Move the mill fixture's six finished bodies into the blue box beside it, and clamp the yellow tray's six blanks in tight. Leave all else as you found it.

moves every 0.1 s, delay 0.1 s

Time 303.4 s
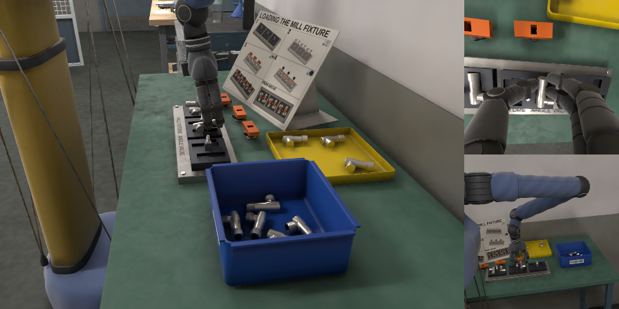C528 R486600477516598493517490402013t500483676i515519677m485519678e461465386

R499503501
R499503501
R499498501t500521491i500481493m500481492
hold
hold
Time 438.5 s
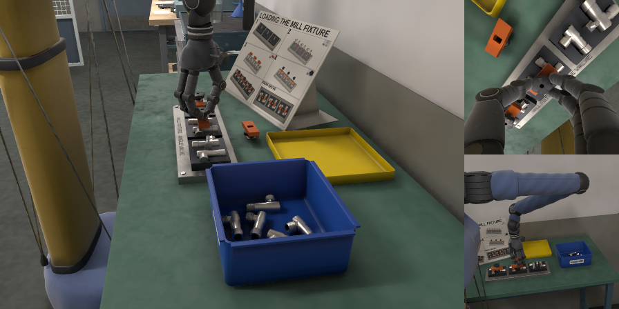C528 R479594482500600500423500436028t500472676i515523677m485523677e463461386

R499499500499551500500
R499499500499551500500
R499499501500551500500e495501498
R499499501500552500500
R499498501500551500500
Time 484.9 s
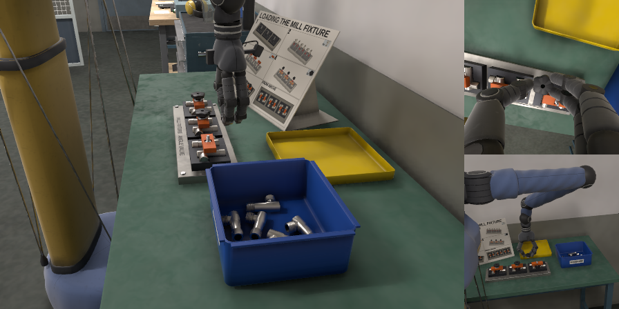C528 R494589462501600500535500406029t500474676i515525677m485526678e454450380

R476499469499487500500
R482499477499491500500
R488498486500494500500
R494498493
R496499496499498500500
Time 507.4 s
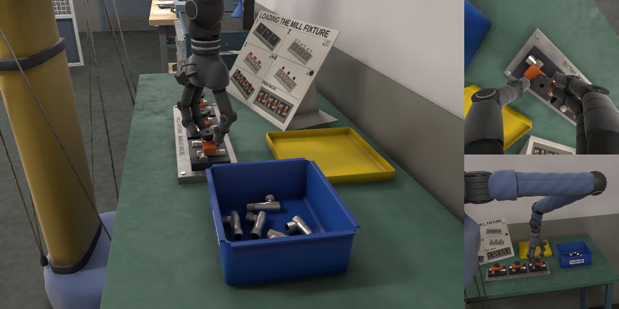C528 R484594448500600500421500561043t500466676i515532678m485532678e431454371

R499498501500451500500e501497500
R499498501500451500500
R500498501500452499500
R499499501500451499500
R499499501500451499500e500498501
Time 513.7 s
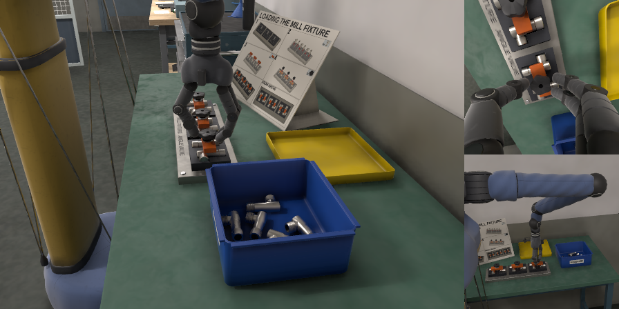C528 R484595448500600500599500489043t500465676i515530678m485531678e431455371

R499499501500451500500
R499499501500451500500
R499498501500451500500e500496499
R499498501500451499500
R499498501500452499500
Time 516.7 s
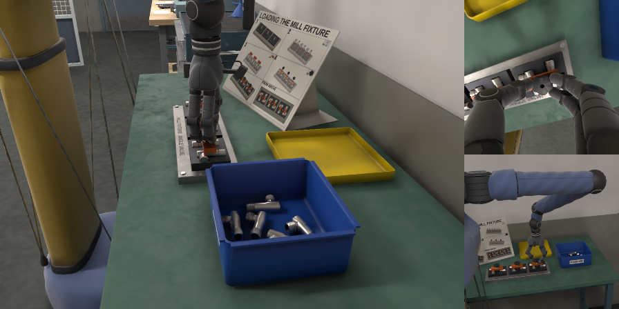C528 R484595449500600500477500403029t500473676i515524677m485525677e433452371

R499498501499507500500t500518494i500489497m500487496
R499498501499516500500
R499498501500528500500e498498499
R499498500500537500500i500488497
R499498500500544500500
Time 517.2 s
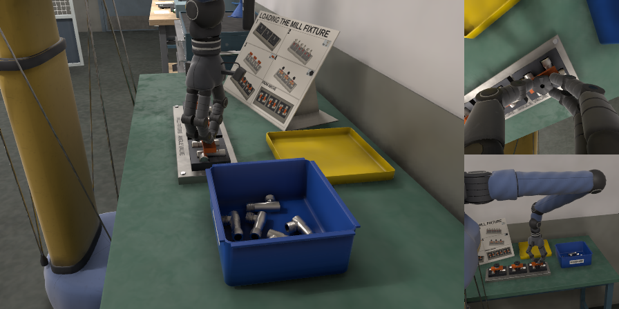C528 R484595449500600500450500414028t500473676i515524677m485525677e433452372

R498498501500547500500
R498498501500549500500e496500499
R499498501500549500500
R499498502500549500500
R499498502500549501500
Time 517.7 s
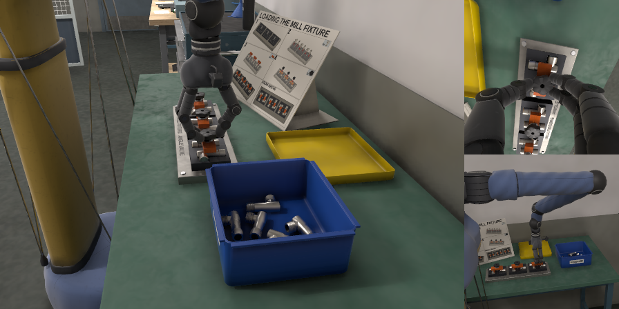C528 R484595448500600500402500483028t500473676i515524677m485525677e432452371

R499499502500549501500e499500499
R499498502500549500500
R499498502500549500500
R499499502500549500500
R499498503500549500500e498501500
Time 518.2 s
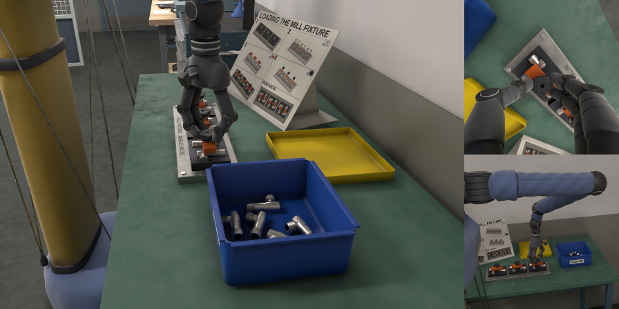C528 R484595448500600500425500566028t500473676i515524677m485525677e431454371

R499498503500549500500
R500499503500549501500
R500499503500549501500e500501500
R500498503500549500500
R501498503500549500500
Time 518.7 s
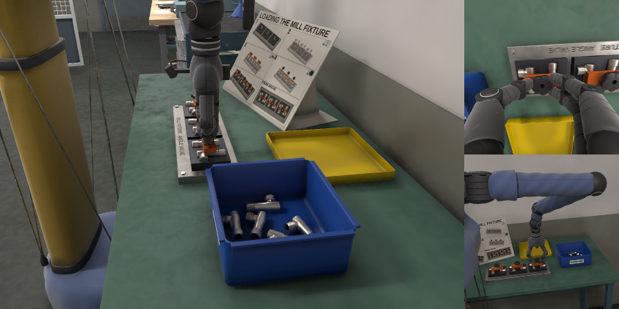C528 R484595448500600500505500600028t500473676i515523677m485524677e432454371

R501499502500549500500e498500499
R501499502500549500500
R501498502500549500500
R501499502500549500500
R501499502500549500500e497500499
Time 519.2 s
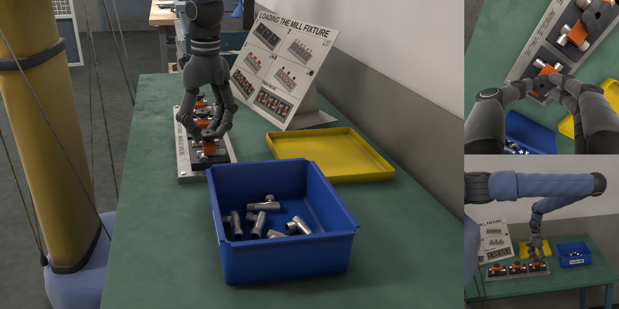C528 R484595448499600500581500558028t500473676i515523677m485524677e431455371

R501498501500549500500
R501499501499548500500
R501499501499545500500
R501499501500540499500t500516495i500490497m500490497e496499499
R501499501500531499500t500507498i500496499m500496499
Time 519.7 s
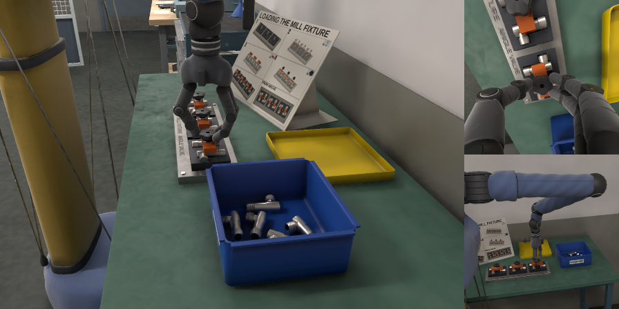C528 R484595449500600500597500476028t500473676i515523677m485524677e431456371

R501498500500520500500t500499500i500501500m500501500
R500499500500507500500t500498500i500502500m500502500
R500499501500495500500t500498500i500503500m500503500
R499499501500481500500t500497500i500504500m500504500
R499498501500469499500i500504500
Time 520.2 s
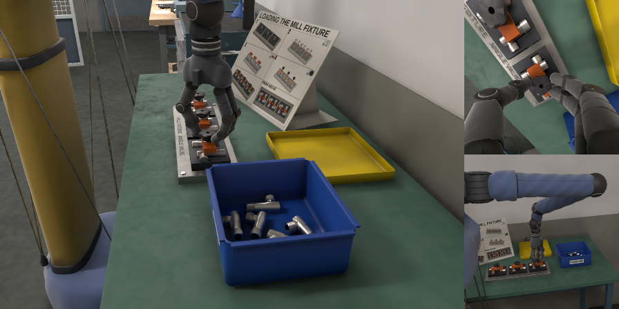C528 R484595449500600500592500460035t500469676i515525677m485527677e430456371

R499498501500460499500e499497500
R499498501500455499500i500504500m500502500
R499499501500452500500m500502501
R499499501500452500500i500503501m500502501
R500498501500452499500
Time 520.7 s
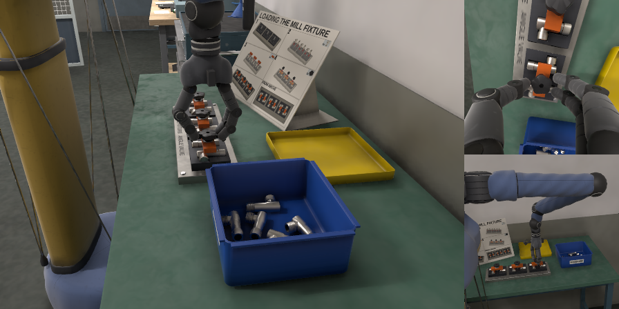C528 R484595448500600500593500536041t500467676i515531677m485531678e430455371

R499498501500452499500m500501500e499497500
R498499501499452500500
R500498502499452500500
R499499501500451500500
R499499501500451499500e497498499
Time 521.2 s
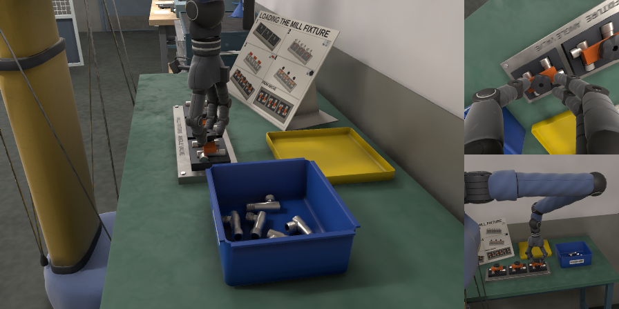C528 R485595449500600500531500595042t500467676i515532678m485532678e432455371

R498499501500452499500
R499498501500452500500
R499498501500452500500e499497499
R500498501500452500500
R499499502500452499500
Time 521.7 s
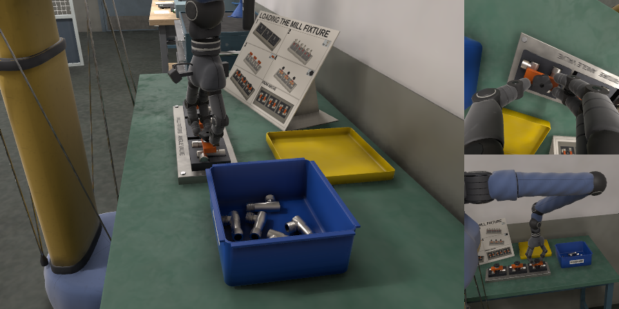C528 R484595448500600500446500584042t500467676i515532678m485532678e432454371

R499499501500451499500
R498498501500452500500e500498500
R499498501500453500500
R500499501500458499500
R499499501500465499500t500506500i500494500m500494500
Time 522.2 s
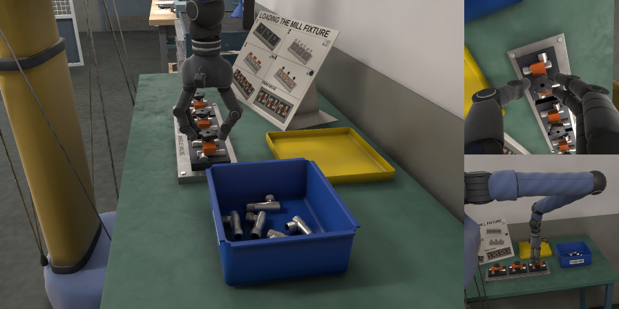C528 R484595448500600500401500513043t500467676i515532678m485532678e432453371

R498499501500475500500t500501500i500499500m500499500e500497500
R498498501500485500500t500506499i500495499m500495499
R500498502500493500500t500500501i500495500m500495500
Rt500499500
R499499501t500499500i500495500m500496500
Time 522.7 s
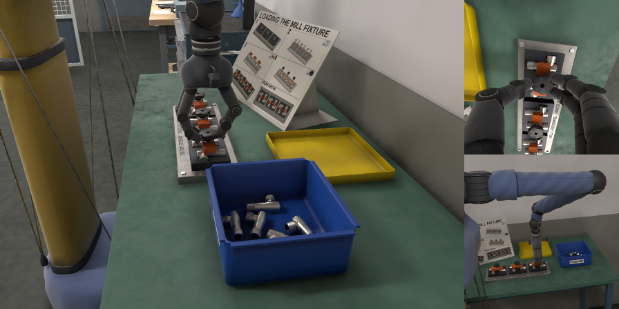C528 R484595449500600500402500479033t500470677i515527678m485526678e433452371

Rt500504499i500498499m500498499
R499499501500501499500t500512497i500492498m500493498
R500498501500504499500t500521493i500486495m500487495
R499498501500508500500t500524491i500482494m500482494
R499498501500513500500
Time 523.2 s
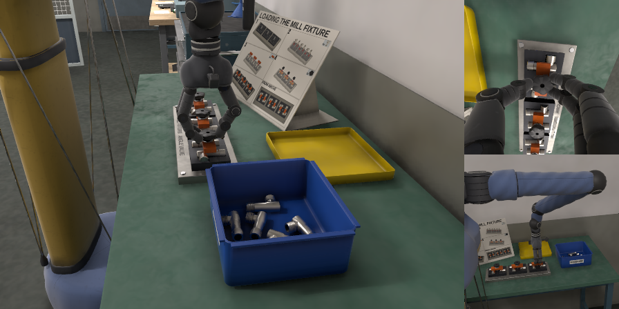C528 R484595448500600500401500483028t500473676i515524678m485524678e432453371

R499498501499519500500t500523491i500481494m500481494
R499498501499528500500
R499498501500534500500
R499498501500537500500e497500499
R499498501500537500500
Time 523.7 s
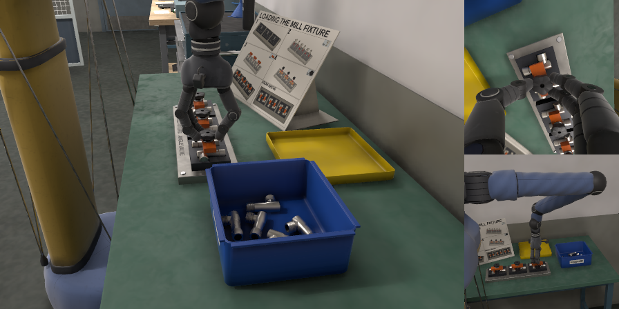C528 R484595448500600500404500530028t500473676i515524678m485523678e432454371

R499498502500535500500
R499498502500532500500
R499498502500529500500
R499498502500527500500e498500500
R499498502500524500500
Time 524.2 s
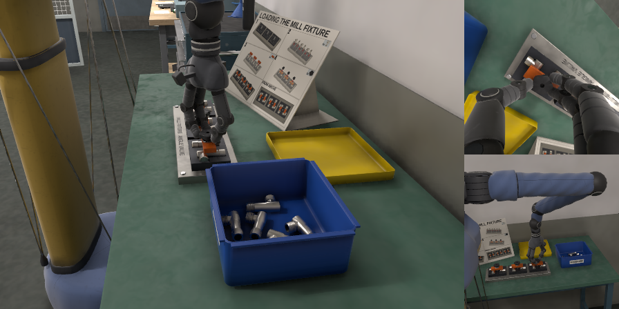C528 R484595448500600500438500578028t500473676i515524678m485523678e431454371

R499498502500522500500
R499498502500520500500
R499498502500518500500
R499498502500517500500
R500498502500516500500
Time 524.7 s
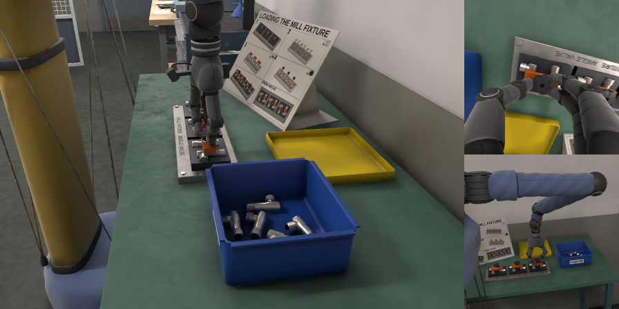C528 R484595448500600500471500596028t500473676i515523678m485523678e431454371

R500498502500515500500e501498501
R500498502500514500500
R500498502500514500500
R499498502500514500500
R499498502500514500500
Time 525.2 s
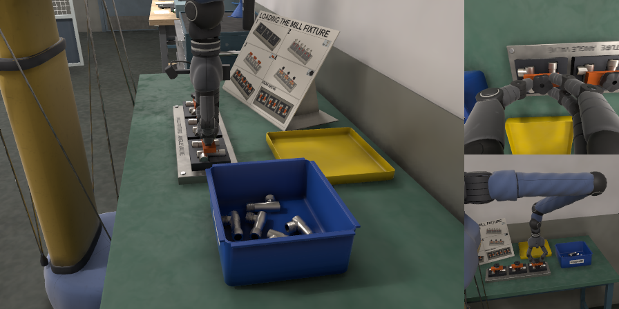C528 R484595448500600500498500600028t500473676i515523678m485523678e431454371

R500498502500514500500
R500498502500514500500
R500498502500513500500
R500498502500510500500
R500498502500507500500
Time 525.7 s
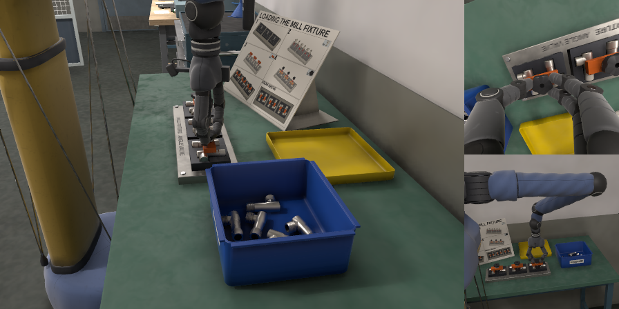C528 R484595448500600500522500598028t500473676i515523678m485523678e431455371

R500498502500506500500
R500498502500505500500
R500498502500505499500
R500498502500505499500
R500498502500505500500
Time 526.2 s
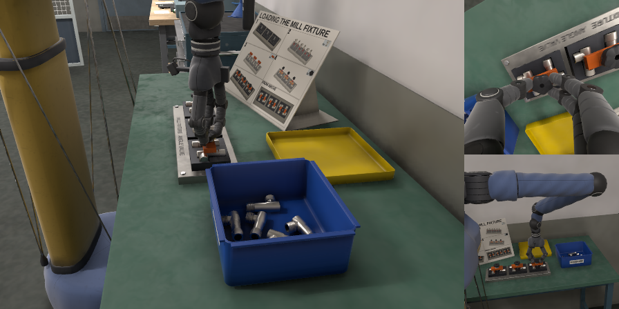C528 R484595448500600500531500595028t500473676i515523678m485523678e431455371

R500498502500505500500
R500498502500506500500
R500498502500506500500
R500498502500505500500
R500498502500505500500
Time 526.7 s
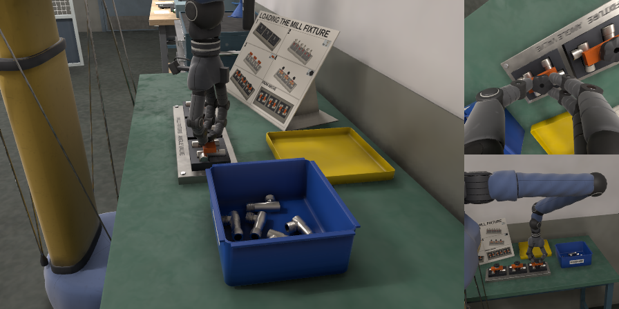C528 R484595448500600500539500592028t500473676i515523678m485523678e431455371

R500498502500506500500
R500498502500506500500
R499498501500499500500
hold
hold
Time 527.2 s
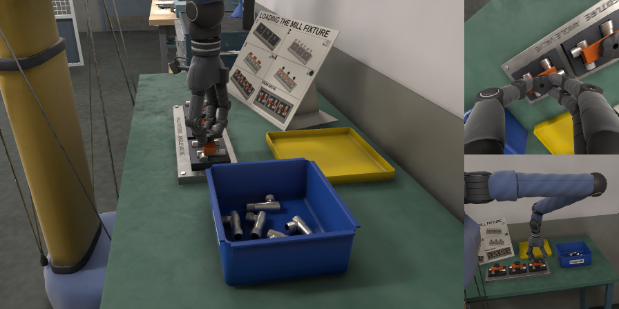C528 R484595448499600500542500591028t500473676i515523678m485523678e431455371

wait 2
Rt500518493i500487495m500487495
Rt500506499i500495499m500495499
Rt500499500i500501500m500501500
Rt500498500i500502500m500502500
R499499501t500497500i500503500m500503500
R499498501t500497500i500504500m500504500
R499491501t500493500i500509500m500508500
R499482501t500496500i500507500
R498475501
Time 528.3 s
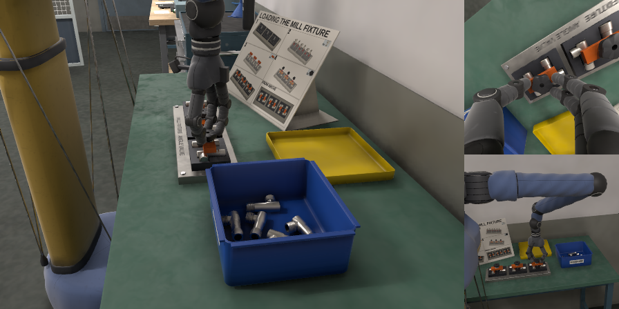C528 R484594448500600500542500591040t500467677i515529678m485529678e430455371

R498471501t500498500i500504500m500504500
R499467501499500500500t500492500i500509500m500510500
R499465502t500492500m500509500
R500471501
R499480502
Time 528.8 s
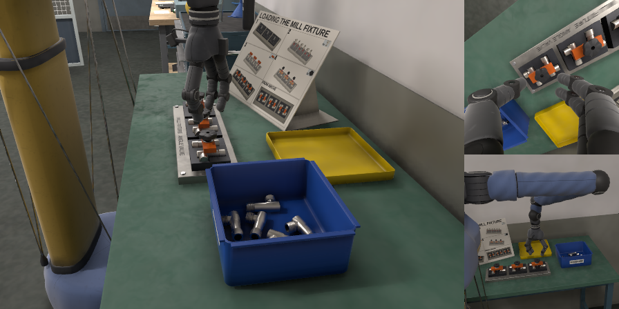C528 R484578448500600500542500591059t500458677i515540678m485540678e425451369

R499488501
R499492501
hold
hold
hold
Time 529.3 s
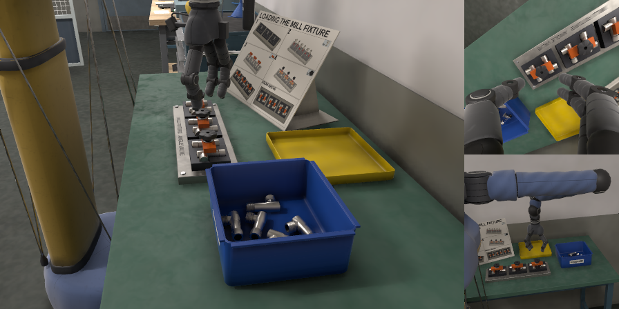C528 R484572448500600500542500591063t500457677i515542678m485542678e423449369

hold
R499498501
hold
hold
hold
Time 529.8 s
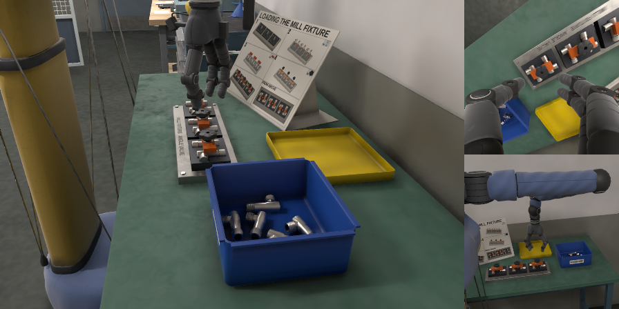C528 R484572448500600500542500591063t500457677i515542678m485542678e423449369

hold
hold
hold
hold
hold
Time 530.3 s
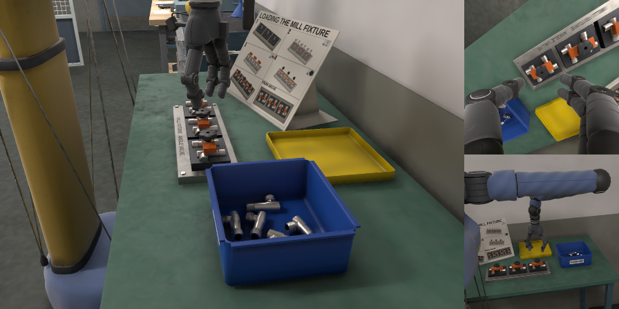C528 R484572448500600500542500591063t500457677i515542678m485542678e423449369

done
